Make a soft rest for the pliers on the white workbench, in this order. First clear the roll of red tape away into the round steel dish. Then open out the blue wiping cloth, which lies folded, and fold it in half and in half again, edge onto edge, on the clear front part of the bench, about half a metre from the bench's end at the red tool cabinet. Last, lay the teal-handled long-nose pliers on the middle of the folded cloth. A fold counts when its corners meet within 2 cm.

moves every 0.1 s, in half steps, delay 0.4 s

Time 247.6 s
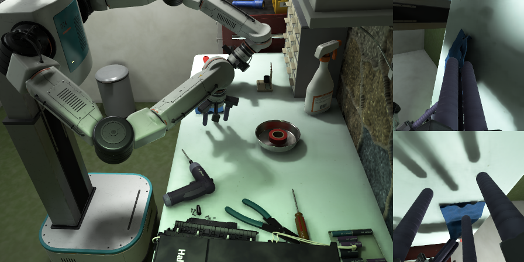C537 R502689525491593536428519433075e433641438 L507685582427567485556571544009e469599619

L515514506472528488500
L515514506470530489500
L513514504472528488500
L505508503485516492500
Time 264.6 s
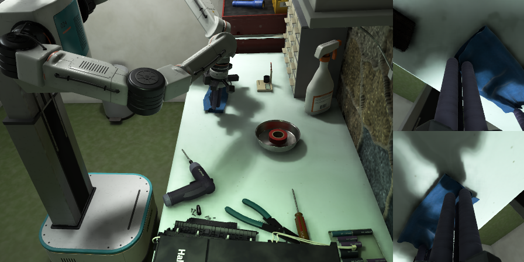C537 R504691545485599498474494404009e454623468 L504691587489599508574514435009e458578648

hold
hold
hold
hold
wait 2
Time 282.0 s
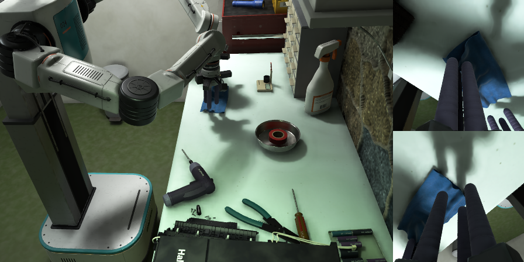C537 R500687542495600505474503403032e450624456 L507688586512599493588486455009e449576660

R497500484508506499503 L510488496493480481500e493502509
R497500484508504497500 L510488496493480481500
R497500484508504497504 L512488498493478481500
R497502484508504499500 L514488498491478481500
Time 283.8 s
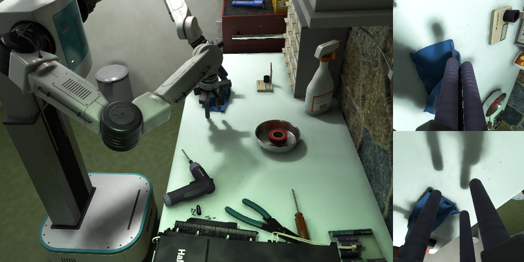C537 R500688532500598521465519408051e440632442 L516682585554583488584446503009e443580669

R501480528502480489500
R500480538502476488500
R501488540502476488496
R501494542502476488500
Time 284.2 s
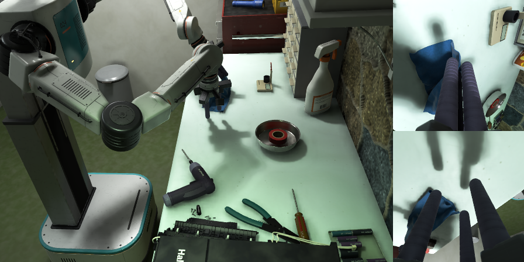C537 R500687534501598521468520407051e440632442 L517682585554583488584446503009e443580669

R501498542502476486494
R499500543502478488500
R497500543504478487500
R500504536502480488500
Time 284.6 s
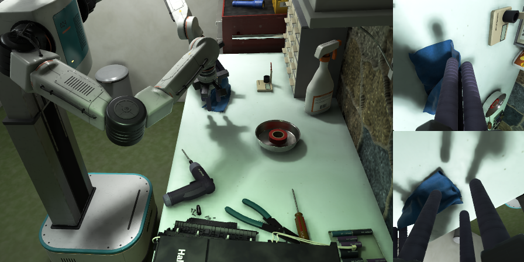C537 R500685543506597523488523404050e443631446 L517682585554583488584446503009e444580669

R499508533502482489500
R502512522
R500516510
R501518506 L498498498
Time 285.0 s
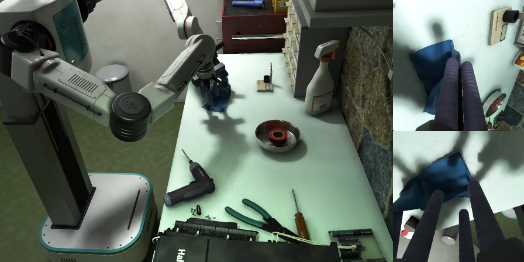C537 R501685552511596525507525403045e445631451 L517682585554583488584446503009e444580669

R501518504
R499518504
R499518504e498516511
R500510502e497514509
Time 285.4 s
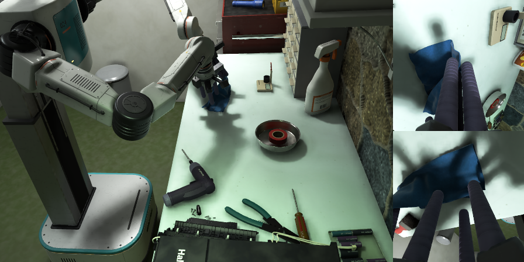C537 R501689556512596527511525404045e445633453 L517682585554583488584446503009e444580669

hold
hold
hold
R498498498
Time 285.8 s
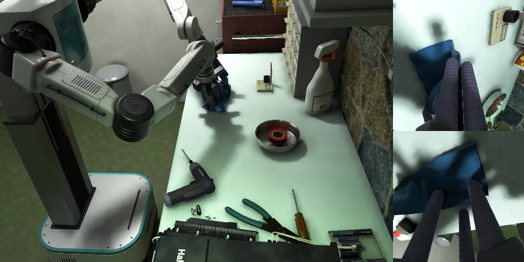C537 R502693557512596527511525404045e445636455 L517682585554583488584446503009e443580669

R498498498500500500491
R496500499
R496500501500500500482
R496500501
R496500501500500500491
R494500501
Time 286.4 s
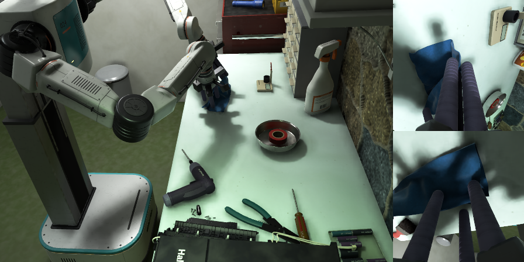C537 R502693557512596527511525404040e445636455 L517682585554583488584446503009e443580669

R494500501500500500491
R494500501500500500491
hold
R496498499500498500495
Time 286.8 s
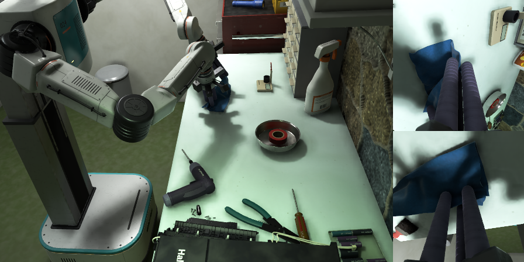C537 R501694557512596527511525404018e445636455 L517682585554583488584446503009e443580669

R498498498500498500495
R498498498502500498495
R498496498
R501492496500500500500
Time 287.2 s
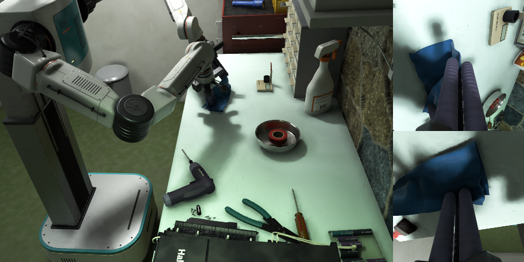C537 R500694558512596526511525404010e445636455 L517682585554583488584446503009e443580669

R505488493
R505484495
R505484495
R505484493
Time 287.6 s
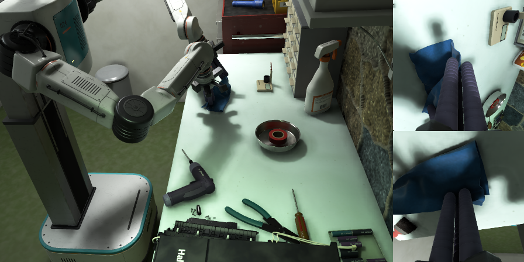C537 R500693558512595527512526404009e444636455 L517682585554583488584446503009e443580669

R503486493500500500490
R501490496
hold
hold
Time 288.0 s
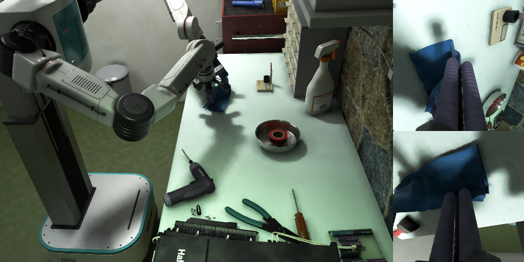C537 R502691557512596527512525404009e445634454 L517682585554583488584446503009e443580669

hold
hold
hold
hold
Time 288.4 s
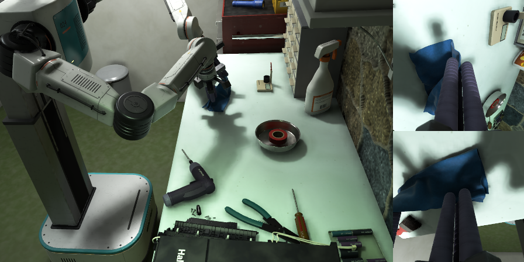C537 R503689556512596527512525404009e445633454 L517682585554583488584446503009e443580669

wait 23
R495488493500504502500 L504498497499500504500
R490478488499506506506 L512498496500502510500
R487476484499508508500 L515496493498502512500
R484482478499508508510 L515496493498502512500
R482490477499508508505 L513496496498502512500
R480494475499508508504 L513496496498502512500
R481498473499508506500 L513498496498502512500
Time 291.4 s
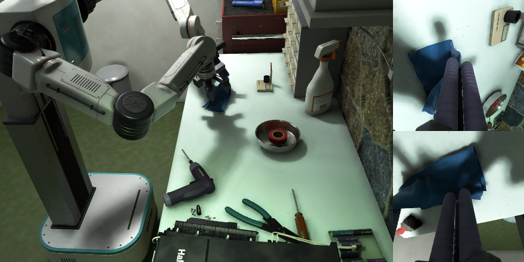C537 R501686555510596526508525404009e446632453 L519682585549586487587450502009e445578666

R482500475499506506518 L513500494498502514500
R482498475499506508500 L513502494498500514500
R481498473499508508508 L513502494498500512500
R482498475499508508500 L513500494498502512500
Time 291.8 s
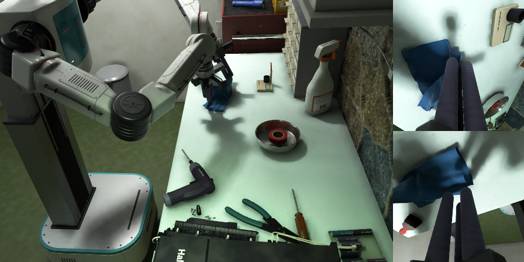C537 R498685550506597525500525403014e444631448 L522682584541590485591459502009e447576663

R482498479499506506500 L512500496496502513500
R490498488 L506500497
R495498495 L500498498500500502500
hold
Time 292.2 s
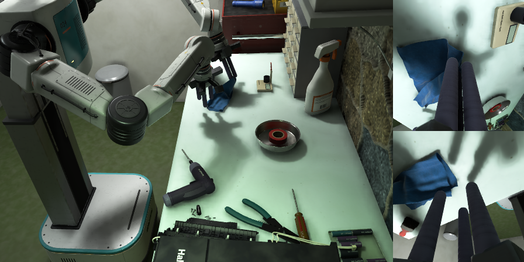C537 R494685544502597524493525403040e442631444 L526683583531594483595469502009e450576659

hold
R500500522504522497492
R500500547507542495483
R497500557507552495500e498542535
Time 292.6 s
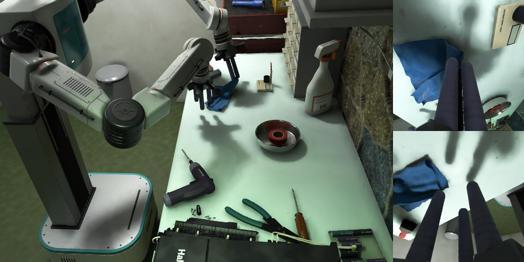C537 R492685542500597524491524403040e441631443 L527683582526595482597474502009e451577658

R500500559507556493489 L498498500
R498502561509556492500
R498502559509556492494
R499500557509556492500
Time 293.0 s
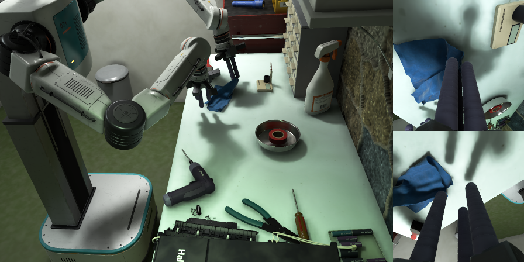C537 R493685548508596526472527408023e441636447 L527683582526595482597474502009e451577658

R499502555509554492491
R502508546507546493500
R506516534505536495500
R511522514504520497500
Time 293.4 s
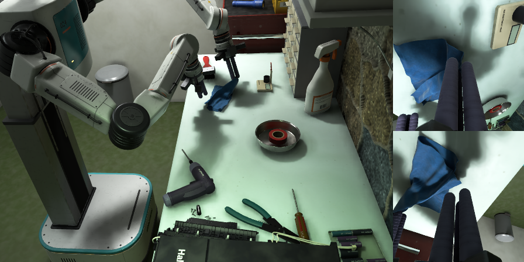C537 R493686562524594525438534430009e442643458 L527683582526595482597474502009e451577658

R514526500502506498500
R517522491
R520516487
R522508484e494510499
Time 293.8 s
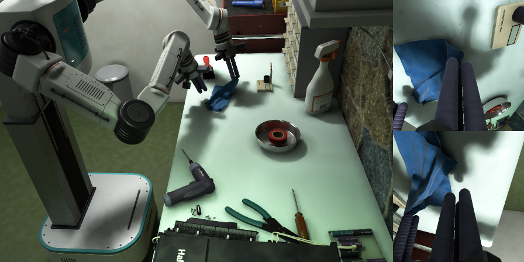C537 R494689571535592520421540454009e442647467 L527683582526595482597474502009e451577658

R521502482
R523500480
R523498480
R523498480
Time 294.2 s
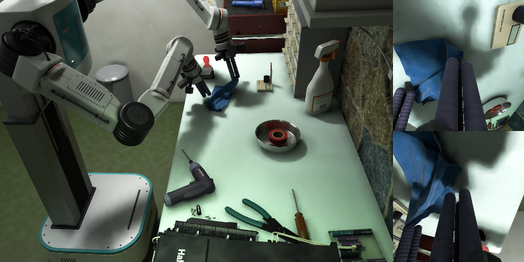C537 R499693569535591520421541455009e440650466 L527683582526595482597474502009e451577658

R523498480
R521496480
R521496478
R521498478
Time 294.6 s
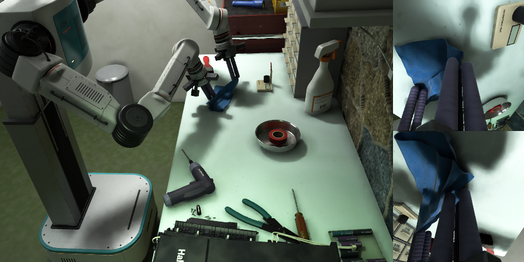C537 R504694566535591520421541455009e440649464 L527683582526595482597474502009e451577658

R521498478
R521498478
R520498476
R521498478
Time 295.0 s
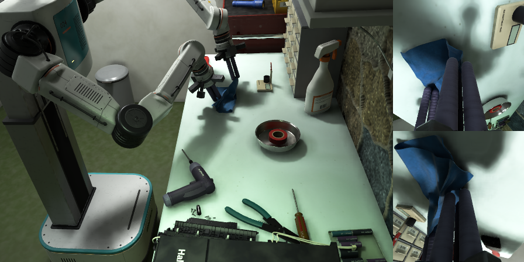C537 R509694561535591520421541455009e440648463 L527683582526595482597474502009e451577658

R519496479
R519498479
R521498478
R523498480
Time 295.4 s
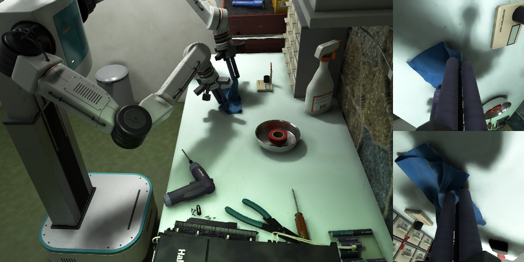C537 R514694557535591520421541455009e440648461 L527683582526595482597474502009e451577658

R523498480
R523498482
R522498484
R511498490
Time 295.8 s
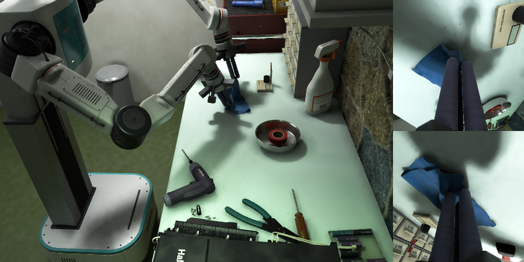C537 R519694552535591520421541455009e440647459 L527683582526595482597474502009e451577658

R501498496
hold
hold
R491482493495496505505
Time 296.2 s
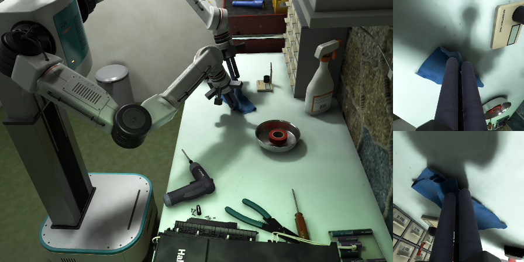C537 R524694549535591520421541455009e441646459 L527683582526595482597474502009e451577658

R486466486488492512510
R490460477485488517500
R499464470483486519500
R513474459481486519500
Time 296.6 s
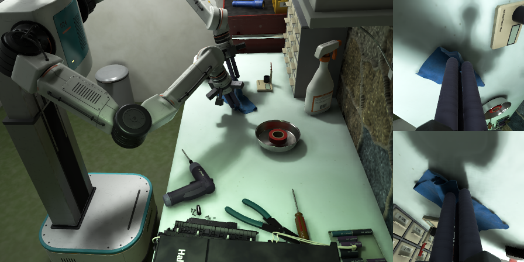C537 R524693548534592519421539453009e442644459 L527683582526595482597474502009e451577658

R529484453481486519500
R537494453481486519500
R539500457481486519511
R533508468483486517500
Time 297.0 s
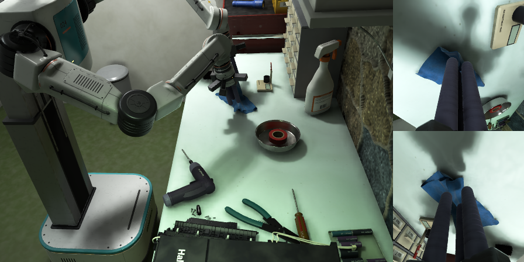C537 R525686542520598509422522441019e448632461 L527683582526595482597474502009e451577658

R525514482486490512500
R513510492491494508500
R503502495
hold
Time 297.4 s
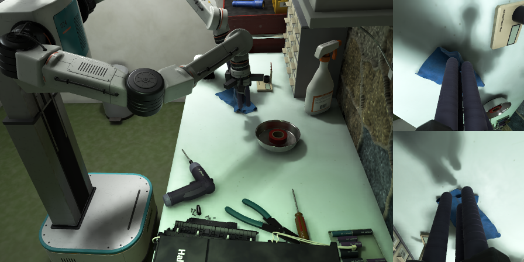C537 R533686533505600497427502432026e455621471 L527683582526595482597474502009e451577658

hold
hold
hold
R496514501
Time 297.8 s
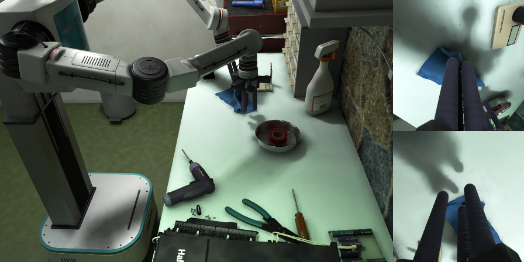C537 R535688532501600493429496430030e456619476 L527683582526595482597474502009e451577658

R496528501
R496528499
R498522498
R498518498
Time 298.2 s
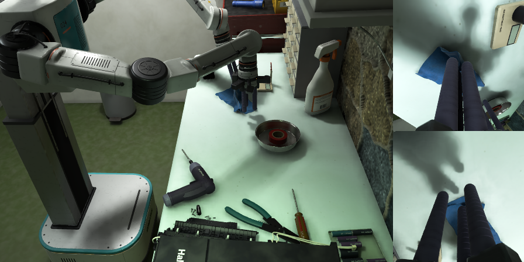C537 R535689532502600493429496430030e456620476 L527683582526595482597474502009e451577658

R494514499
R483508493 L499498494
R469502485e491518469 L500498490
R464502480 L500498488
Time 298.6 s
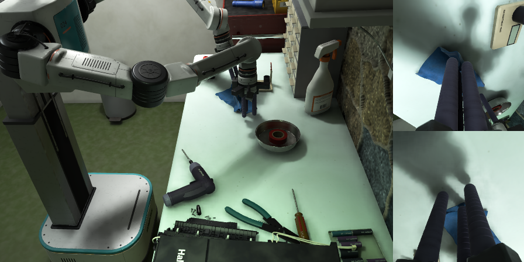C537 R535695532501600493429496430030e455623478 L527683582526595482597474502009e451577658

R462502480 L500498488
R461502482 L500496490
R461502484 L500498490
R459502487 L500498488
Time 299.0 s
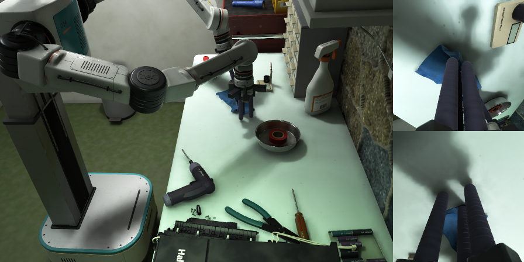C537 R530696530502600493429497430030e453626471 L528683581526595482597474502009e452577657

R460502488 L500498488
R458504491 L500496490
R458502493 L500498490
R456502493 L500498488
